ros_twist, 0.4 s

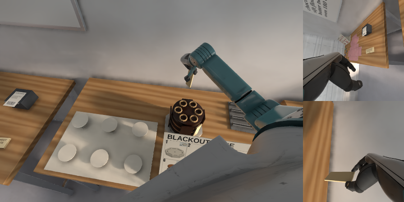R 478 -503 1115, 0 -50 -87, 100 -1 0, 19, tips 14 23 124, 15 71 125, 7 45 62. L 472 409 1175, -14 48 -87, -97 -26 1, 21, tips 15 -22 124, 16 -72 126, 6 -43 74. Base. Head -31 52. Camera 80 -38 1608, 53 -31 -79, -51 -86 0

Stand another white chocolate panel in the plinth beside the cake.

right_twist: {linear: {x: -0.006, y: 0.031, z: -0.016}, angular: {x: 0.00, y: -0.01, z: -0.70}}
right_gripper: {position: 0.004}
right_thumb: {thumb_x: 0.000, thumb_y: 0.000, thumb_z: 0.000}
right_index: {index_x: 0.000, index_y: 0.000, index_z: 0.000}
right_middle: {middle_x: 0.000, middle_y: 0.000, middle_z: 0.000}
left_twist: {linear: {x: 0.000, y: 0.000, z: 0.000}, angular: {x: 0.00, y: 0.00, z: 0.00}}
left_gripper: {position: 0.021}
left_thumb: {thumb_x: 0.000, thumb_y: 0.000, thumb_z: 0.000}
left_index: {index_x: 0.000, index_y: 0.000, index_z: 0.000}
left_middle: {middle_x: 0.000, middle_y: 0.000, middle_z: 0.000}
cmd_vel: {linear: {x: 0.000, y: 0.000}, angular: {z: 0.000}}
head: {pan: 0.00, tilt: 0.00}
